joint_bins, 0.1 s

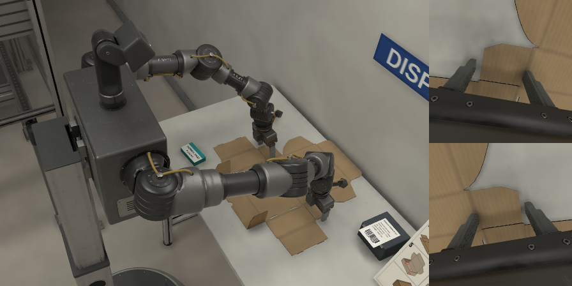R joints 80 7 -125 45 -46 13 -45, 680 -183 897, 16 8 -98, 7 -100 -7, 80. L joints 79 8 -119 52 -50 4 -36, 660 153 897, 18 -6 -98, 6 -100 7, 80. Torso joints 888. Base. Camera -132 -946 2260, 32 63 -71, 91 -42 4

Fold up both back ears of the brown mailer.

129 129 129 131 128 126 129 185 128 128 128 129 128 127 128 186 128 128 128 128
